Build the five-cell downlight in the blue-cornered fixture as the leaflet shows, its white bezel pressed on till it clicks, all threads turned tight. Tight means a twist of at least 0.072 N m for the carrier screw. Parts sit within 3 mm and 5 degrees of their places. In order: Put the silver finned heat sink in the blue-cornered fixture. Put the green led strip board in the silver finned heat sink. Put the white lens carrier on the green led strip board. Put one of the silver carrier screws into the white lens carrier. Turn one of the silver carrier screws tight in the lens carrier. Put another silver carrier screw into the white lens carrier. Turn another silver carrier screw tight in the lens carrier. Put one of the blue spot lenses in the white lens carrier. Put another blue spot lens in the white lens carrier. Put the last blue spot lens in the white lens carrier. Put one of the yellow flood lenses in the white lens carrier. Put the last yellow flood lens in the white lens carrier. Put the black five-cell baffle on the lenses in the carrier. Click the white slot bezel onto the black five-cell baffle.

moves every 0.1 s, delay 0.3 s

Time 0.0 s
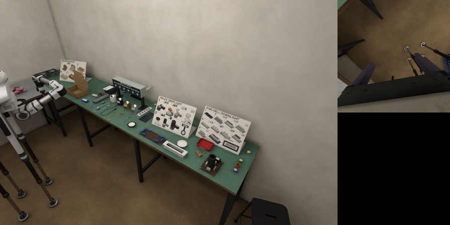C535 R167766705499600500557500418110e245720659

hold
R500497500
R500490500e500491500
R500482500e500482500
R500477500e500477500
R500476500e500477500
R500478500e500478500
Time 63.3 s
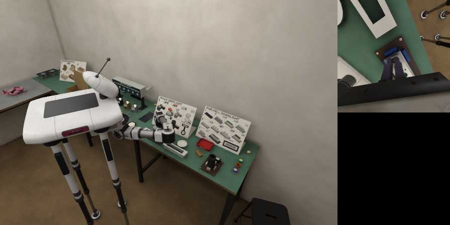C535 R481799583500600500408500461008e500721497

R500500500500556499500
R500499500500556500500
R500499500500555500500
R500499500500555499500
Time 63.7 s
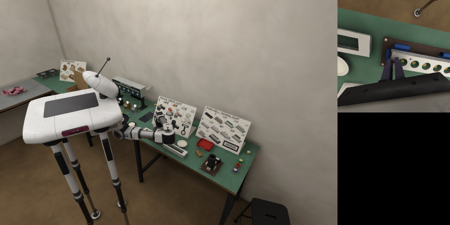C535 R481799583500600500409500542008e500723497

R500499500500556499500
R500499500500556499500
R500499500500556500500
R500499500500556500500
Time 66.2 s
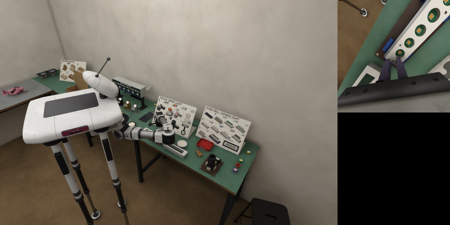C535 R481799583500600500456500590016e500723496

R500500500500444500500
R500500500500444500500
R500500500500444500500
R500500500500444500500
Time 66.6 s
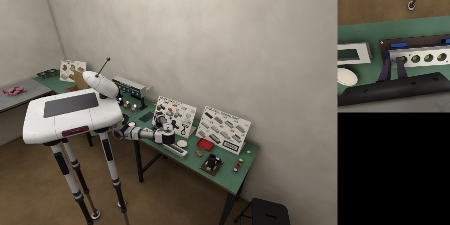C535 R481799583500600500404500528016e500722497

R500500500500444501500e500501499
R500500500500445501500
R500500500500445500500
R500500500500444500500
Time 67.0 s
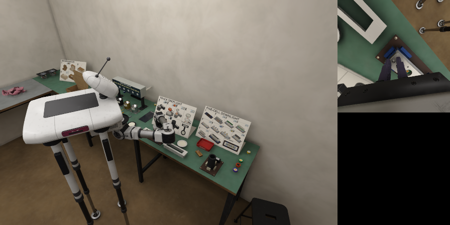C535 R481799583500600500415500448016e500721497

R500499500500444500500
R500500500500444500500e500501499
R500500500499444500500
R500500500499444500500
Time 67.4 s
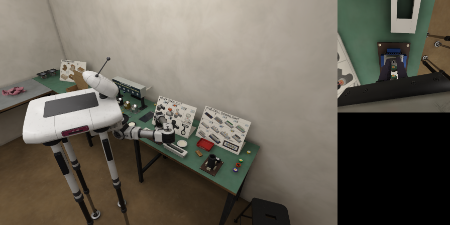C535 R481799583500600500481500402016e500720497

R500500500500445501500
R500500499500445501500
R501500499500444500500e499501501
R500500500500444500500
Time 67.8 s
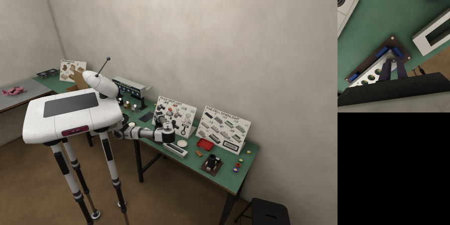C535 R481799583500600500561500420016e500720497

R500500500500448500484
R500499500500467500500
R500500500
hold
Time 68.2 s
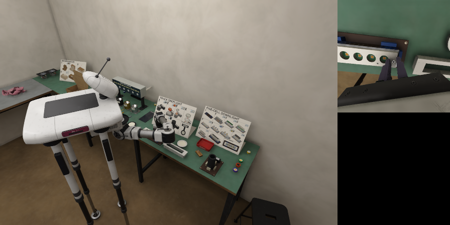C535 R481799583500600500600500490016e500720497

hold
R500500500500500500500
R500500500500504500500
R500500500500523500500
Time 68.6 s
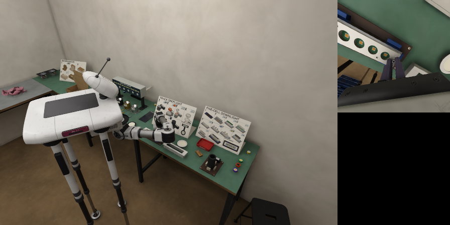C535 R481799583500600500600500510008e500719497

R500500500500544500500
R500500500500554500500
R500500500500555500500e500503501
R500500500500555499500
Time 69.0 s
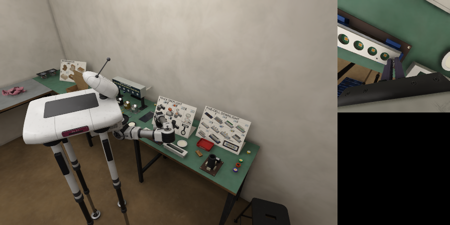C535 R481799583500600500599500486008e500719497

R500500500500556499500
R501500500500556500500
R501500500500556500500e501504498
R501500500500556499500
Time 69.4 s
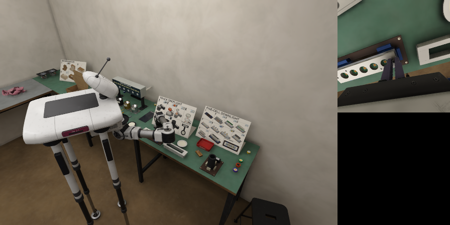C535 R481799583500600500557500418008e500720497

R500500500500556499500
R500500500500556500500
R500500500500555500500
R500500500500555499500
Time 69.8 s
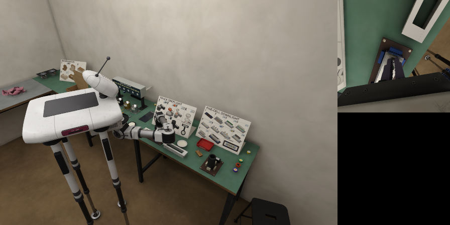C535 R481799583500600500477500403008e500721497

R500500500500556499500
R500500499500556500500
R500500499500556500500
R500500500500556499500
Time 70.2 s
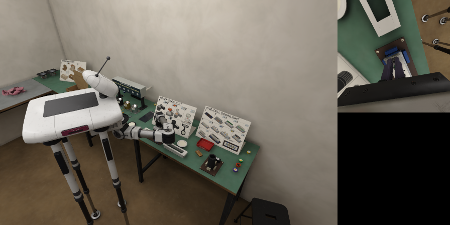C535 R481799583500600500413500451008e500721497

R499500500500556499500e500505500
R499500500500555499500
R500500500500555500500
R500500500500556500500
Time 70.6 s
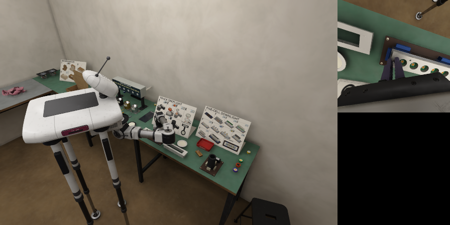C535 R481799583500600500405500532008e500722496

R500500500500556500500
R499500500500556500500
R499500500500556499500
R499500501500556499500e501505498
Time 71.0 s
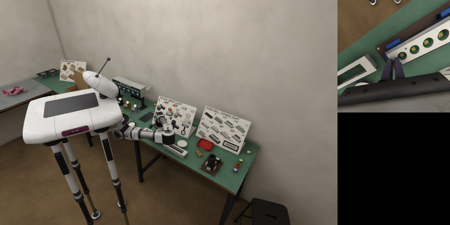C535 R481799583500600500460500592008e500723496

R499500501501555500500
R500500500501555500500
R500500500500552500510
R500500500500533500508
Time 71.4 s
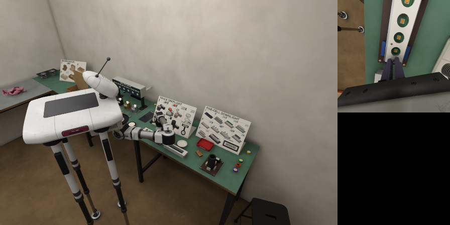C535 R481799583500600500541500591008e500725496

R500499500500512500500
hold
hold
hold
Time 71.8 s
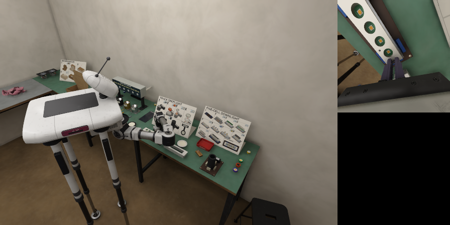C535 R481799583500600500586500552009e500725496

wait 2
R500501500500477500500
R500501500500454500500
R500500500500445500500
R500500500500444500500
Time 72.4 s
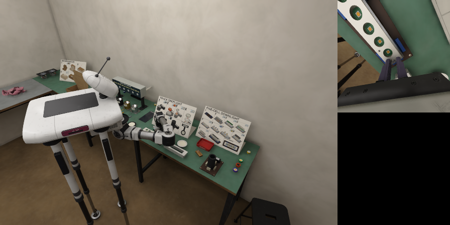C535 R481799583500600500584500555016e500725496

R500500500500444500500e500500499
R500500500500444500500
R500500500500444500500
R500500500500444500500
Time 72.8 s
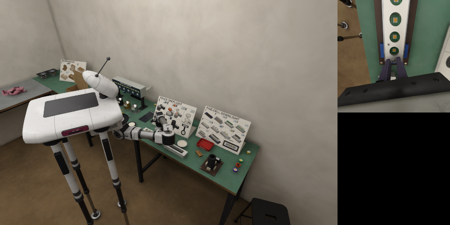C535 R481799583500600500517500598016e500724496

R500500500500445501500
R500500500499445500500
R500500500500444500500e500501500
R500500500500444500500
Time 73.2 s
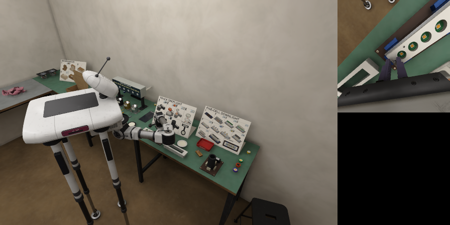C535 R481799583500600500439500579016e500722496

R500500500500444500500
R500500500500444501500
R500500500500445501500
R500500500500445500500
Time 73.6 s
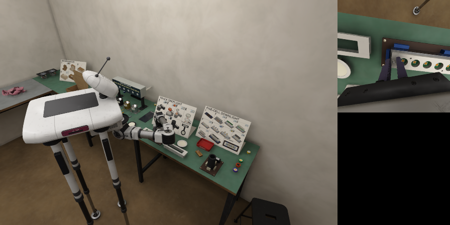C535 R481799583500600500400500508016e500722496

R500500500500444500500e500501500
R500500500500444500500
R500500500500444500500
R500499500499444500500
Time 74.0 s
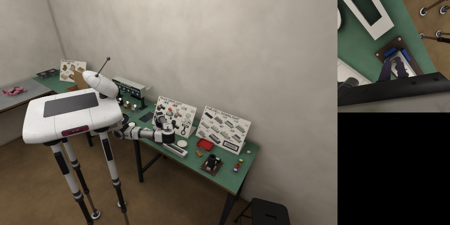C535 R481799583500600500427500431016e500721497

R500500500499444501500
R500500500500445501500
R500500500500445500500e500502499
R500500500500444500500
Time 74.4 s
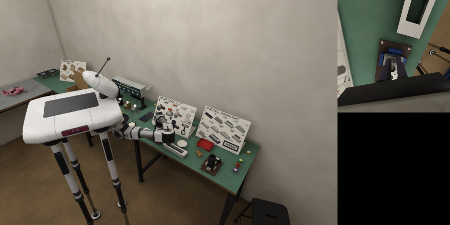C535 R481799583500600500502500400016e500720497

R500500500500444500500
R501500500500444500500
R500500500500444500500
R500500500499448500484
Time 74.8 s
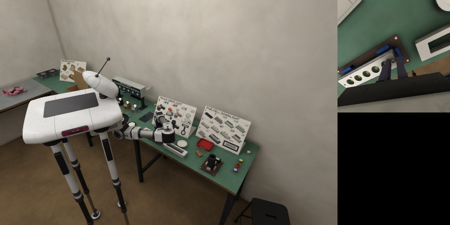C535 R481799583500600500575500434016e500720497

R500500500499468500500
R500500500500489500500
hold
R500500500500504500500
